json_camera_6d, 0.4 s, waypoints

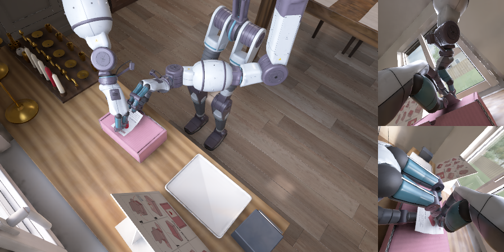R -269 -5 1021, -18 68 71, 41 71 -57, 0, tips 19 51 152, 30 62 154, 6 63 154. L -217 -72 1038, -54 83 -10, 12 20 97, 30, tips 22 -33 153, 30 -83 155, 6 -83 154. Camera 1720, 6 -55 -83
{"right": {"position": [-0.269, -0.005, 1.021], "rotation": [0.895, -0.187, 0.405, 0.408, 0.710, -0.574], "gripper": 0.000, "thumb": [0.019, 0.051, 0.152], "index": [0.030, 0.062, 0.154], "middle": [0.006, 0.063, 0.154]}, "left": {"position": [-0.217, -0.072, 1.038], "rotation": [-0.830, -0.517, 0.211, 0.125, 0.197, 0.972], "gripper": 0.030, "thumb": [0.022, -0.033, 0.153], "index": [0.030, -0.083, 0.155], "middle": [0.006, -0.083, 0.154]}}

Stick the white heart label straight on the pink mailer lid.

{"right": {"position": [-0.271, -0.001, 1.029], "rotation": [0.900, -0.175, 0.398, 0.393, 0.719, -0.573], "gripper": 0.000, "thumb": [0.023, 0.063, 0.148], "index": [0.029, 0.055, 0.151], "middle": [0.006, 0.060, 0.152]}, "left": {"position": [-0.213, -0.073, 1.043], "rotation": [-0.829, -0.516, 0.214, 0.129, 0.195, 0.972], "gripper": 0.030, "thumb": [0.022, -0.033, 0.154], "index": [0.030, -0.083, 0.155], "middle": [0.006, -0.083, 0.154]}}
